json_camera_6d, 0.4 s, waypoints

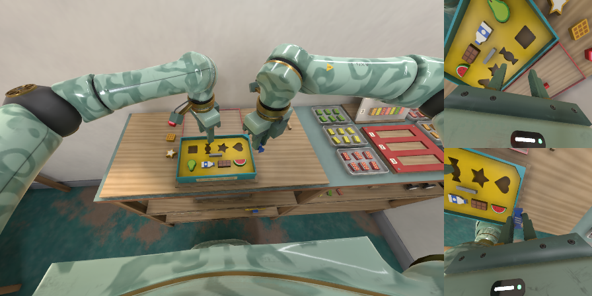R 110 -15 438, 0 56 83, 85 -44 30, 19. L -53 -47 501, 0 56 83, -55 -69 47, 46. Base. Camera 488, 0 -56 -83
{"right": {"position": [0.110, -0.015, 0.438], "rotation": [-0.532, -0.698, 0.480, 0.847, -0.441, 0.297], "gripper": 0.019}, "left": {"position": [-0.053, -0.047, 0.501], "rotation": [-0.834, 0.456, -0.311, -0.552, -0.688, 0.471], "gripper": 0.046}, "base": [0.000, 0.000, 0.000]}

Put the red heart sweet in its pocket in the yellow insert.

{"right": {"position": [-0.012, -0.031, 0.460], "rotation": [-0.375, -0.770, 0.517, 0.927, -0.309, 0.211], "gripper": 0.014}, "left": {"position": [-0.151, -0.108, 0.546], "rotation": [-0.518, 0.709, -0.479, -0.856, -0.428, 0.292], "gripper": 0.046}, "base": [0.000, 0.000, 0.000]}
